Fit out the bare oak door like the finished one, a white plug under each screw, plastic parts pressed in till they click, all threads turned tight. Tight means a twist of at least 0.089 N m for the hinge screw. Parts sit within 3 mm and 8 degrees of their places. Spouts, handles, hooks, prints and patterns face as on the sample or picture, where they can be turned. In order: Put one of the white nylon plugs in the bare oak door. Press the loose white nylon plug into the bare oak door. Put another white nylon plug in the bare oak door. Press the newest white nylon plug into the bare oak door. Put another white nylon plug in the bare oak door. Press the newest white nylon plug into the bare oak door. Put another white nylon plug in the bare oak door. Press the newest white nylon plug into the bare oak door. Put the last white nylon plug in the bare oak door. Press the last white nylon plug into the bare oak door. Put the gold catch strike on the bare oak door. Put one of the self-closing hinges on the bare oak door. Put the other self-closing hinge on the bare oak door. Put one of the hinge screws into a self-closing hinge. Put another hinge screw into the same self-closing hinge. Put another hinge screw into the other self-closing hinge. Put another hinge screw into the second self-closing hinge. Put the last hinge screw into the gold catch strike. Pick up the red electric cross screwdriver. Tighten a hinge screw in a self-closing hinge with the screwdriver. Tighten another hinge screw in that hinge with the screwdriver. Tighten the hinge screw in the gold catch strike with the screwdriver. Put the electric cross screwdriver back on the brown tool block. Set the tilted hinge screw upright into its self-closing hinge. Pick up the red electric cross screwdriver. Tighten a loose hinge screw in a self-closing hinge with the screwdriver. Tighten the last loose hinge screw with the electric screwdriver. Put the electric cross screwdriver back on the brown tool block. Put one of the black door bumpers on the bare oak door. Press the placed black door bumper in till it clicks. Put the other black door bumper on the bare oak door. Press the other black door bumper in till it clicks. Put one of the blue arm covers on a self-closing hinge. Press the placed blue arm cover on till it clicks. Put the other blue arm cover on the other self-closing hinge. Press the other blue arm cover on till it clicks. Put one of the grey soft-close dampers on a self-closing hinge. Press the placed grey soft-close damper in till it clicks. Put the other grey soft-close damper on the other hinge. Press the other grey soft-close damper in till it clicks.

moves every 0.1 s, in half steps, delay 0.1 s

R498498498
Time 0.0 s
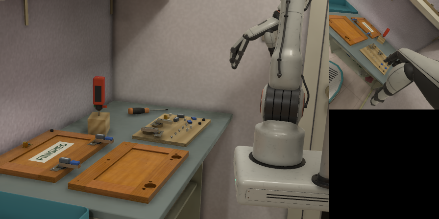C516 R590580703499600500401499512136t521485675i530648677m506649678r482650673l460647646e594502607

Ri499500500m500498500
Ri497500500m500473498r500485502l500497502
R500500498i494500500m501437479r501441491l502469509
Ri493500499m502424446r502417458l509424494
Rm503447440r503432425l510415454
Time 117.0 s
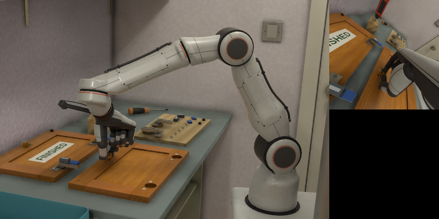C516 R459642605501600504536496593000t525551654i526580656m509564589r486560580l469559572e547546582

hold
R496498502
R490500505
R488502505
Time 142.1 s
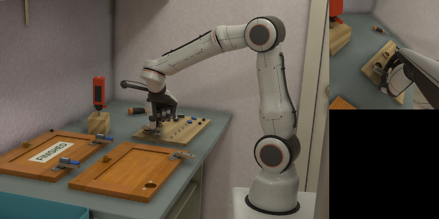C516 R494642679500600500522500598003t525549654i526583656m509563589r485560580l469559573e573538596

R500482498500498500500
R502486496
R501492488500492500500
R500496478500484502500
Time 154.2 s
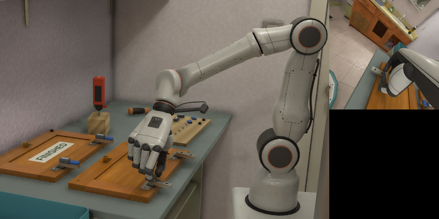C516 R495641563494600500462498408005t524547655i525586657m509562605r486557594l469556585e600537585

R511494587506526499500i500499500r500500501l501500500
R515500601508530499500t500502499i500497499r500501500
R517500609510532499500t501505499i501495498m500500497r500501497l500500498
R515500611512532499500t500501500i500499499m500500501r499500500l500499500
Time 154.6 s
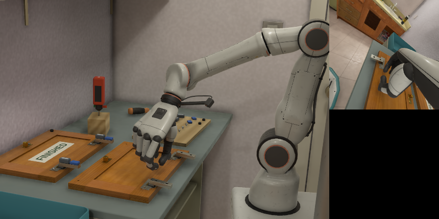C516 R497639582494600504444500417004t524548654i525584656m509562605r486557594l470556584e606539581

R515500611512532499500t500500501i500502501r500499501l500500501
R516502613512532501500
R515502611512530501500
R515500611512532501500
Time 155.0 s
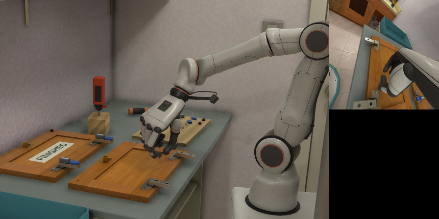C516 R500639607495599512426504433003t525549654i526585657m509561606r486557594l470556585e607539576

R515500611512532503500
R516500613512532503500
R515502611512532503500
R513500611512532505500
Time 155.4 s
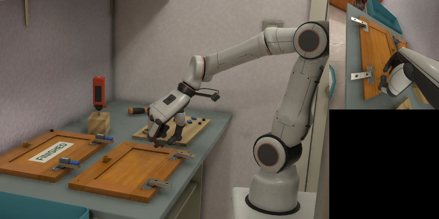C516 R503639631497598518412506453003t525549655i526585657m509561606r486557594l470556585e603539573

R513500611512530505500
R515500611512530505500
R515502611513532507500
R515500609515530507500
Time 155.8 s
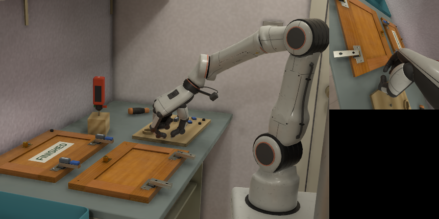C516 R506639655498597525403504475003t525549655i526585657m509561606r486557594l470556585e597538575

R515500601513528507500
R511502581511524507500
R507508558508516505500
R503518530506508501500
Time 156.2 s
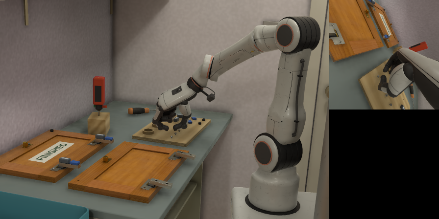C516 R509640675498595531400500493003t524549655i526585657m509561606r486557594l470556585e592537580

R501522512
R500516500
hold
hold
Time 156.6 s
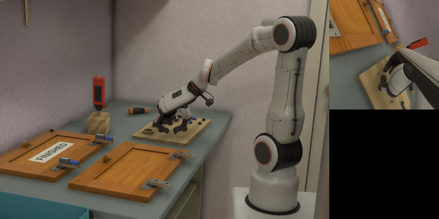C516 R509643677499594533400500496003t524549655i526585657m509561606r486557594l470556585e590537583

R500500500502500500500
hold
hold
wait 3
R501502490
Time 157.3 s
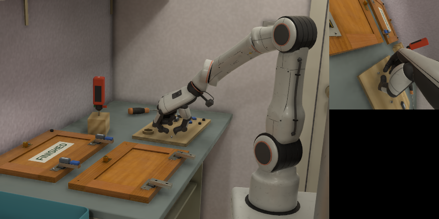C516 R509643677499594534400500496003t524549655i526585657m509561606r486557594l470556585e590537583

R502508482
R502514482
R501516486
hold
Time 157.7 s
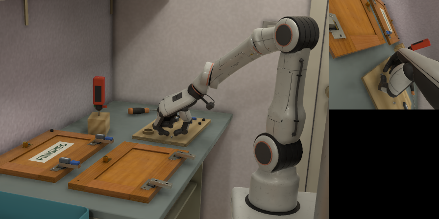C516 R509646674499594534400500496003t524549655i526585657m509561606r486557594l470556585e591537581

R502502498
hold
hold
Rt500503500i500497500
Rt500505500i500495500
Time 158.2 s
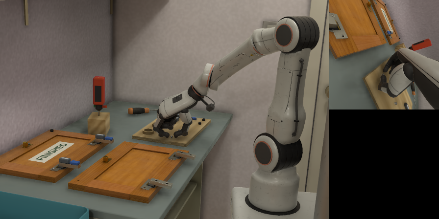C516 R510646674499594534400500496003t524549655i526585657m509561606r486557594l470556585e591537581

Ri500494500
Rt500504500i501494500
Rt500503500i501494499
Rt500503500i501495499
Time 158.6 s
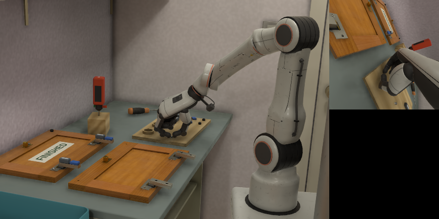C516 R510646674499594534400500496000t525554655i526580657m509561606r486557594l470556585e591537581

R500500500t500500499i500498499m500500499l500500499
Rt500501498i500498498m500500496r500501497l500500497
Rm500500495r500500496l501500496
Ri500499499m500500495r500500496
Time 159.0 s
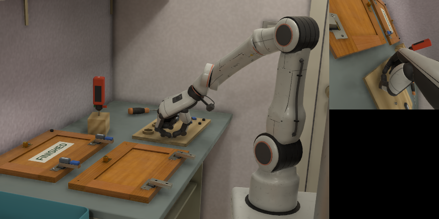C516 R509646674499594534400500496000t524553655i526577657m509561604r486557593l469556584e591537581

Rm500500496r500501496l501501497
hold
hold
R500496500
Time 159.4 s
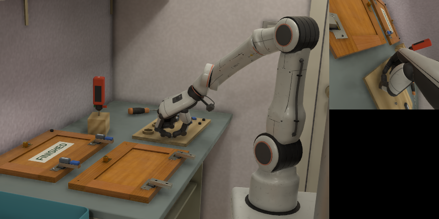C516 R509646674499594534400500496000t524553654i526577656m509562598r486558588l470557579e591537581

R500494500t501502499m500501499r499501498l500500499
R500490500
R500486500
R500480500
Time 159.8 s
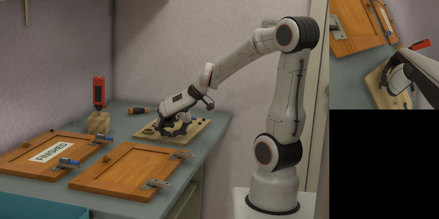C516 R509645674499594534400500496000t524553654i526577656m510562597r486558586l470557578e592537581

R500478498500502502500
R496478494
R491482489500502500500
R482488479500504500500
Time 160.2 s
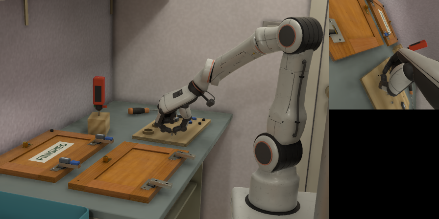C516 R509642674498594534400499496000t525553654i526577656m510563597r486559586l470557578e593537578

R473496466500504500500
R464500453500506500500
R455498442500508500500
R452498432498508500500
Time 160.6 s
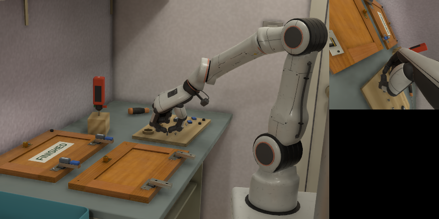C516 R504640667500594534400500500000t525553654i526577656m510563597r486559586l470557578e596538576

R454498428498508500500
R465498439500506502500
R474498450500504502500
R476500454498504502500
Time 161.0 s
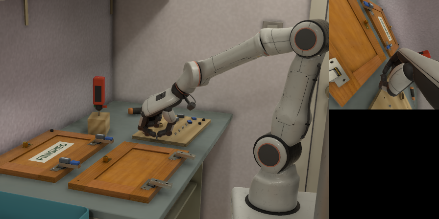C516 R495640653503594534400501506000t525553654i526577656m510563597r486559586l470557578e602538576

R476500456498504502500
R478500454498504502500
R480498452
R480500450498504500500
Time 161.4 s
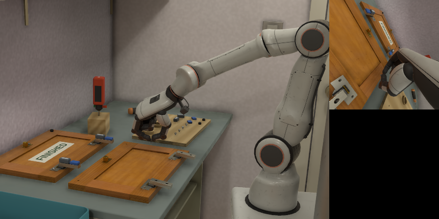C516 R490640643503594534400500509000t525553654i526577656m510563597r486559586l470557578e605539577

R479500446498504500500
R476500430498506500500
R474500412498506500500
R475500400498508500500
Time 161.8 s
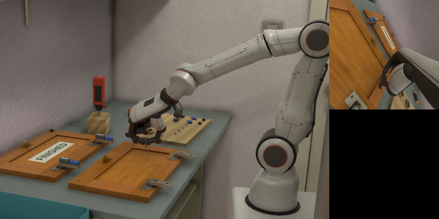C516 R486640631504594534401500512000t525553654i526577656m510563597r486559586l470557578e607539580

R477500394498508500500
R483500393498508500500
R487502395498508500500
R493502396498508500500
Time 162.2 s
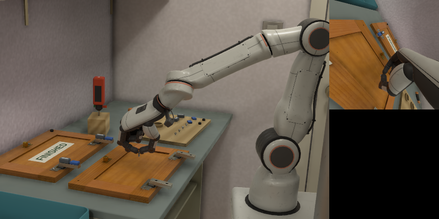C516 R481640609506594534402500518000t525553654i526577656m510563597r486559586l470557578e606538587

R497502400498508500500
R502500407498508498500
R506500409496508498500
R509502415496508498500
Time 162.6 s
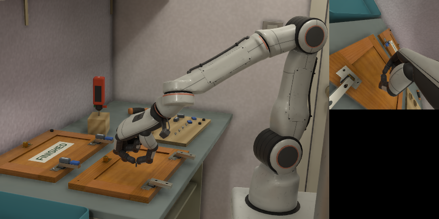C516 R481640587507594534403499524000t525553654i526577656m510563597r486559586l470557578e599537590

R511502421498508498500
R512502429498508496500
R514500435498508496500
R512500449498506498500
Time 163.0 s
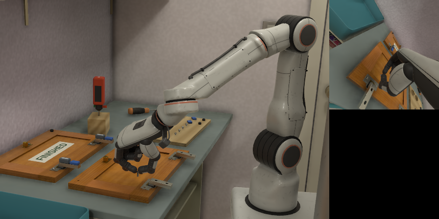C516 R483640569509594533405499530000t525553654i526577656m510563597r486559586l470557578e592537589

R509502465498504498500
R507504483498504498500
R503506494
R502506500
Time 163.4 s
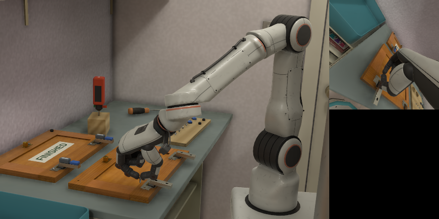C516 R485640561511594533406499534000t525553654i526577656m510563597r486559586l470557578e588537587

R502502502500500498500
R502500502
hold
hold
